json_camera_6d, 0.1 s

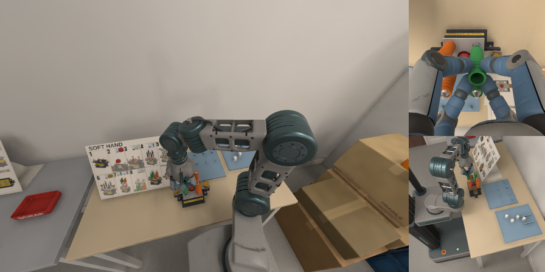R -88 197 583, 0 74 67, -84 -36 40, 18, tips 0 -19 157, 20 0 157, 0 18 157, -17 0 157. Base. Camera 747, 0 -75 -67
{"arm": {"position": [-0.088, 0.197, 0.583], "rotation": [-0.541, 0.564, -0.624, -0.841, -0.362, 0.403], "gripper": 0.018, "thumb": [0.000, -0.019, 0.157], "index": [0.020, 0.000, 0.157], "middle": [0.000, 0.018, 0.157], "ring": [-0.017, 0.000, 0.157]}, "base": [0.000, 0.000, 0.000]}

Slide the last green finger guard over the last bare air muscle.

{"arm": {"position": [-0.087, 0.215, 0.599], "rotation": [-0.541, 0.562, -0.625, -0.841, -0.365, 0.400], "gripper": 0.003, "thumb": [0.000, -0.003, 0.148], "index": [-0.005, 0.000, 0.143], "middle": [0.000, -0.008, 0.142], "ring": [0.008, 0.000, 0.142]}, "base": [0.000, 0.000, 0.000]}
